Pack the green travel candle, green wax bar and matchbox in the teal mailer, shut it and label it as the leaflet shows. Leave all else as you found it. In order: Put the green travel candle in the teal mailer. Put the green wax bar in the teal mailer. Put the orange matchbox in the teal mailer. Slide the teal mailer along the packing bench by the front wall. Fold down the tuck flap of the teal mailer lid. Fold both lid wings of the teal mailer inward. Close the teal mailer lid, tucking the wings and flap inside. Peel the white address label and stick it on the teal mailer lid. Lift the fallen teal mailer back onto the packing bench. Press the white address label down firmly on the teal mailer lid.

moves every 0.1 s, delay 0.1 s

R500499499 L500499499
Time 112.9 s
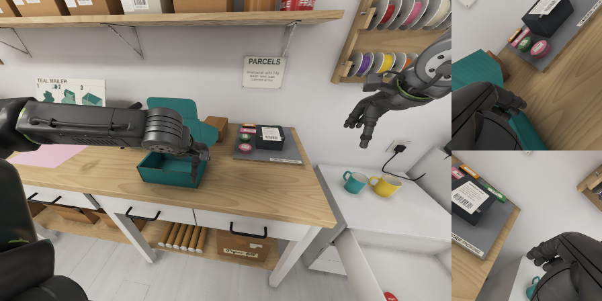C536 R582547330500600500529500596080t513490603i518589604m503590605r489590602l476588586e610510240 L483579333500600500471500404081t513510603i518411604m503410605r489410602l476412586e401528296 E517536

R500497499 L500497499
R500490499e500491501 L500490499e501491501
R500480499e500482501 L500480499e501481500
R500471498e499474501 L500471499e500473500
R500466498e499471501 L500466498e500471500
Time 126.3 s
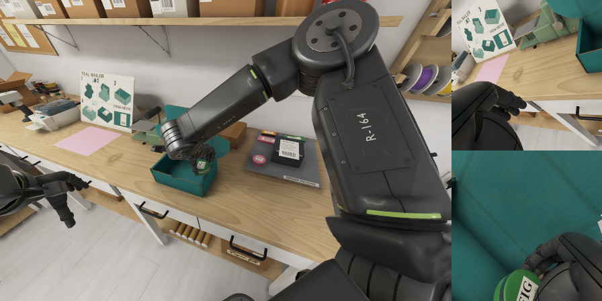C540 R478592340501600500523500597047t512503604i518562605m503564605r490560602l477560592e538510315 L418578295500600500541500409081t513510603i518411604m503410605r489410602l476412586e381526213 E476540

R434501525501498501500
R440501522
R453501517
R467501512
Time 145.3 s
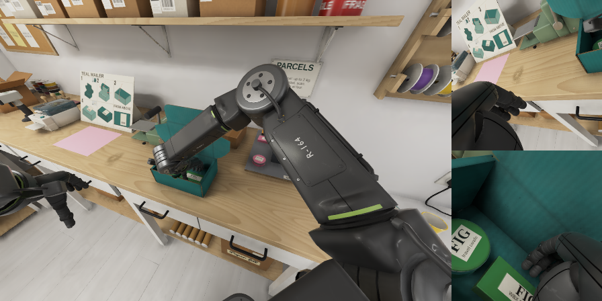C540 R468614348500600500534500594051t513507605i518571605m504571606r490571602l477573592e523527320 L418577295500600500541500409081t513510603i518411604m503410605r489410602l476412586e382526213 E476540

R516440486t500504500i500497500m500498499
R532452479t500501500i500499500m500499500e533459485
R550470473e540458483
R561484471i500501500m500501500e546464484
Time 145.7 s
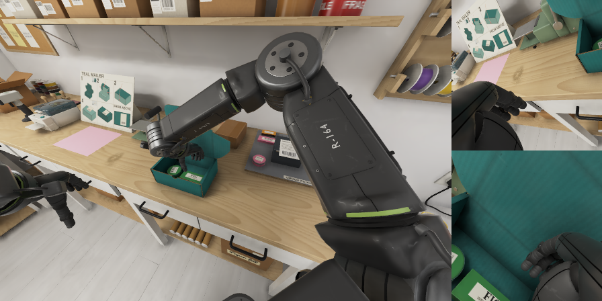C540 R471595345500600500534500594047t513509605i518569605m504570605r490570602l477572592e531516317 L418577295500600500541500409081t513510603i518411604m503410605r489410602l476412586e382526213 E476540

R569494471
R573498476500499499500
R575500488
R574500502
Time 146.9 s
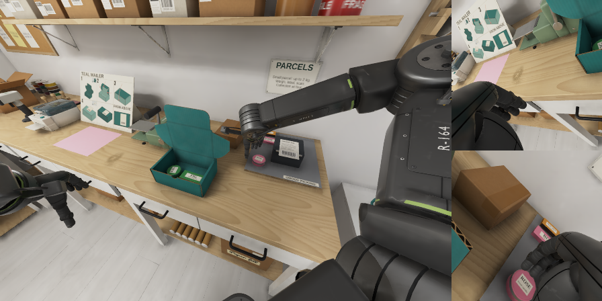C540 R525591359499600499531501595049t513508605i518570605m504570605r490570602l477572592e584519311 L418577295500600500541500409081t513510603i518411604m503410605r489410602l476412586e381526213 E476540

R542501565e517539507
R543501565e509533508
R542501565e502529510
R542500566e495525512
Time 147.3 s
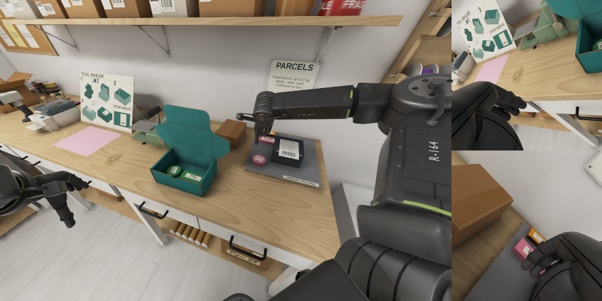C540 R537591380500600499531501595049t513508605i518570605m504570605r490570602l477572592e590531313 L418577295500600500541500409081t513510603i518411604m503410605r489410602l476412586e381526213 E476540

R542500565e488522515
R541500564501499500500e481518517
R538500561
R535500555
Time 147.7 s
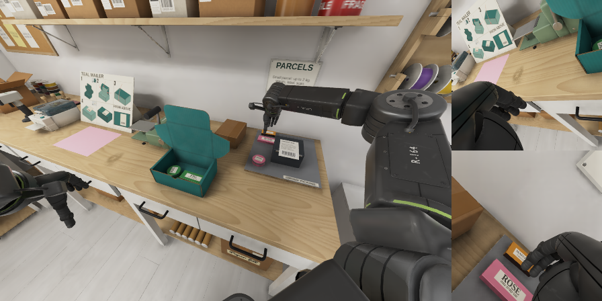C540 R549591400500600498531502595049t513508605i518570605m504570605r490570602l477572592e588538317 L418577295500600500541500409081t513510603i518411604m503410605r489410602l476412586e381526213 E476540

R528500544
R521500532
R515500523
R512500518502500499500
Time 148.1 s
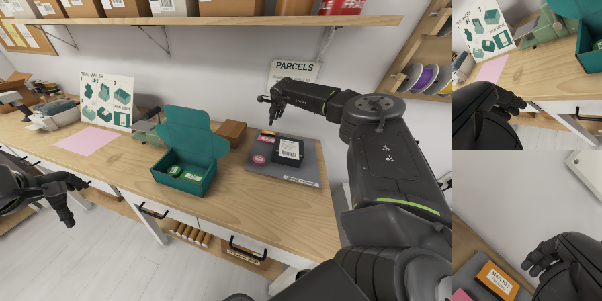C540 R559591415499600498530502595049t513508605i518570605m504570605r490570602l477572592e579541322 L418577295500600500541500409081t513510603i518411604m503410605r489410602l476412586e381526213 E476540

R508500512
R505499507
hold
hold
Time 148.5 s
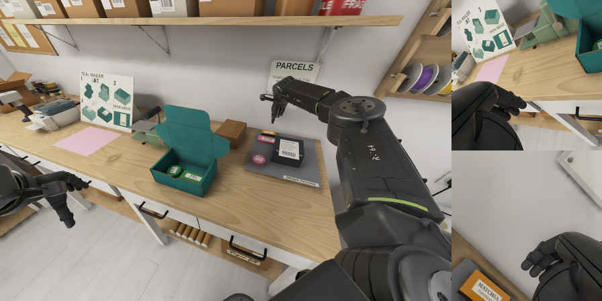C540 R562592420500600499530501595049t513508605i518570605m504570605r490570602l477572592e574543325 L418577295500600500541500409081t513510603i518411604m503410605r489410602l476412586e381526213 E476540

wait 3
R499499498
R498499498
hold
hold
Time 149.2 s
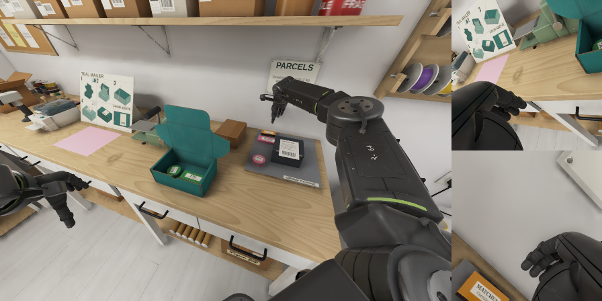C540 R562592421500600500530500595049t513508605i518570605m504570605r490570602l477572592e574543325 L418577295500600500541500409081t513510603i518411604m503410605r489410602l476412586e381526213 E476540

hold
hold
R500512501
R500526504
R500542506
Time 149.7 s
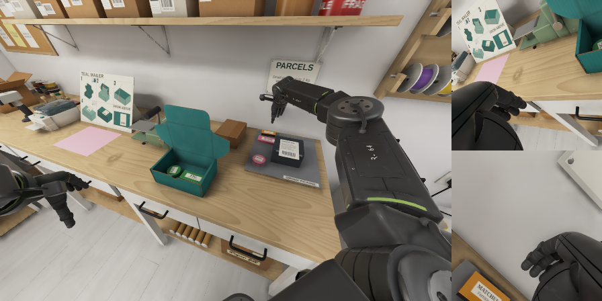C540 R562592421500600500530500595049t513508605i518570605m504570605r490570602l477572592e574544325 L418577295500600500541500409081t513510603i518411604m503410605r489410602l476412586e381526213 E476540

R500549507
R500546505
R500537502t500502500i500497500m500497500r500497500l500498500
R500528499t500504500i500495500m500495500r500495500l500496500
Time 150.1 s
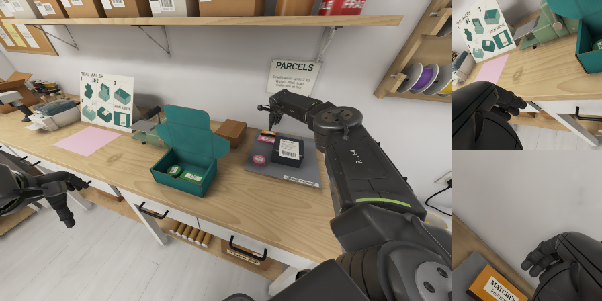C540 R562606423500600499530501595049t513508605i518570605m504570605r490570602l477572592e569551327 L418577295500600500541500409081t513510603i518411604m503410605r489410602l476412586e381526213 E476540

R500521498m500495500r500495500l500496500
R500514498t500504500i500495500m500495500r500495500l500496500
Rt499504500i500495500m500495500r500495500l500496500
Rt499504500i500495500m500495500r500495500l500496500
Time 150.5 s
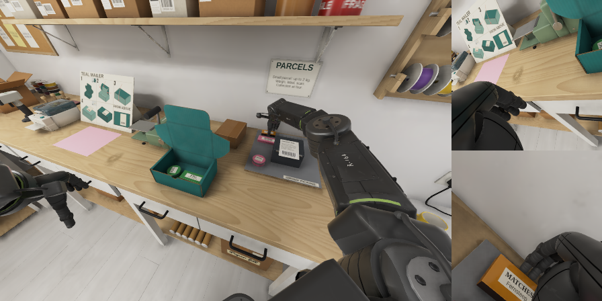C540 R562614424500600500530500595040t513512605i518565605m504565605r490565602l477567592e567556328 L418577295500600500541500409081t513510603i518411604m503410605r489410602l476412586e381526213 E476540

R500500498t500504500i500495500m500495500r500494500l500496500
Rt500502500i500499500m500499500r500499500l500495500
Rt501509498i499497499m500499499r500498499l500495500
Rt501516497i499494499m500498499r500498499
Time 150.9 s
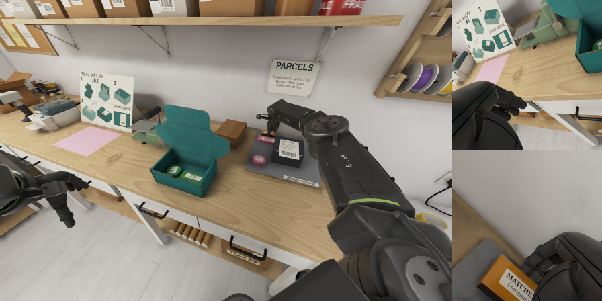C540 R562615424500600500530500595035t513513605i518561606m504561606r490561603l477562592e567556328 L418577295500600500541500409081t513510603i518411604m503410605r489410602l476412586e381526213 E476540

Rt501520496i499491498m500496499
Rt500518496m500495499
Rt500519496i500489498m500494499l500498500
hold
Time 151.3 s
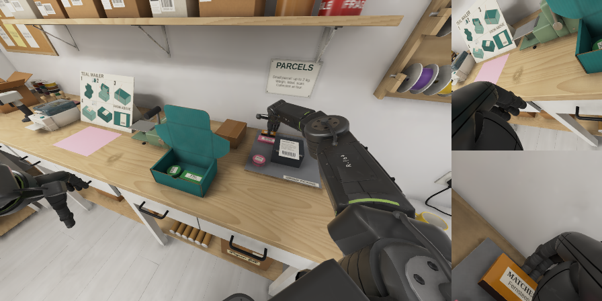C540 R562615424500600500530500595033t513516605i517561605m503561605r489561602l477558592e567556328 L418577295500600500541500409081t513510603i518411604m503410605r489410602l476412586e381526213 E476540

hold
R500483498
R500466498
R499447496
R496438491
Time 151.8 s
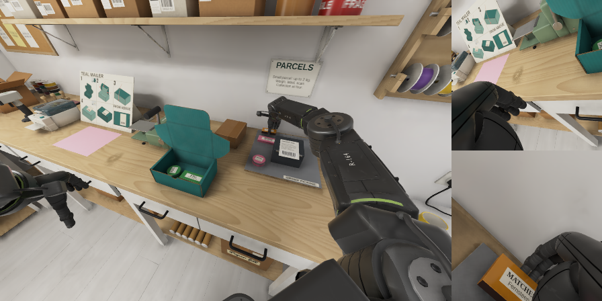C540 R562609424500600500530500595033t513515605i517561605m503561605r489561602l477557592e568554327 L418577295500600500541500409081t513510603i518411604m503410605r489410602l476412586e381526213 E476540

R488444477
R479457461
R471474447500501500500e541469477
R466487438
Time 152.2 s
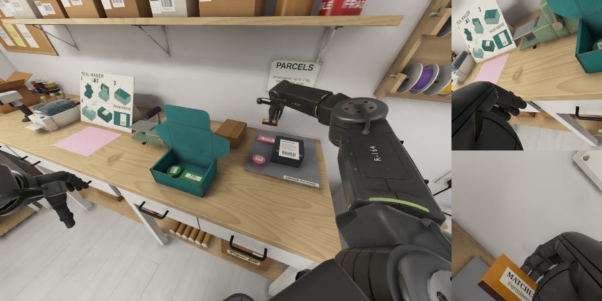C540 R559594419500600500530500595033t513515605i517561605m503561605r489561602l477557592e576544324 L418577295500600500541500409081t513510603i518411604m503410605r489410602l476412586e381526213 E476540

R464495434
R463499433
R462500433
R462500434t499519495m500494498
